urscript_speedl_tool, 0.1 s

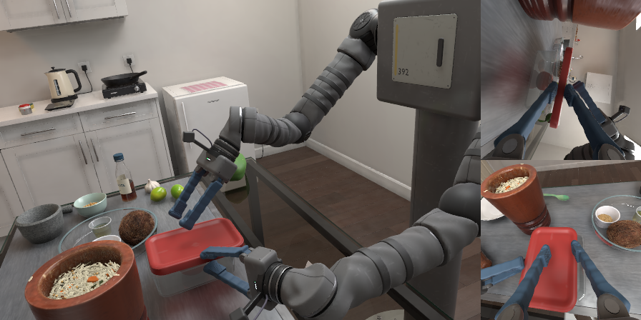R -181 396 698, -63 67 -40, -54 0 84, 45. L -117 450 600, -76 13 64, -7 -99 12, 15. Camera 546, -5 37 93, 99 13 0

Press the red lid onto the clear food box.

speedl(in_tool([0.000, 0.000, 0.000, 0.00, 0.00, 0.00]), a=5) # right
rq_move(162) # right
speedl(in_tool([-0.009, -0.063, 0.030, -0.26, 0.00, -0.11]), a=5) # left
rq_move(238) # left
